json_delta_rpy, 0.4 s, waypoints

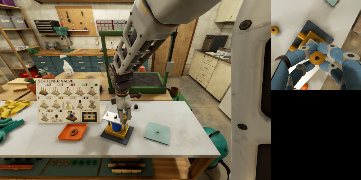R 646 249 155, 0 1 -100, -94 -33 -1, 0, tips 19 -5 146, 18 9 146, -18 13 146, -18 -10 146. Camera 288 190 551, 84 0 -54, 0 -100 0

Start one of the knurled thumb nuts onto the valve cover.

{"arm": {"position": {"x": -0.7, "y": 0.2, "z": -2.4}, "rotation": {"roll": 0.0, "pitch": 0.0, "yaw": -36.0}, "thumb": {"thumb_x": -0.4, "thumb_y": 2.3, "thumb_z": -1.1}, "index": {"index_x": 0.0, "index_y": -3.1, "index_z": -1.1}, "middle": {"middle_x": 0.0, "middle_y": -4.8, "middle_z": -1.9}, "ring": {"ring_x": 0.0, "ring_y": 3.2, "ring_z": -1.2}}}
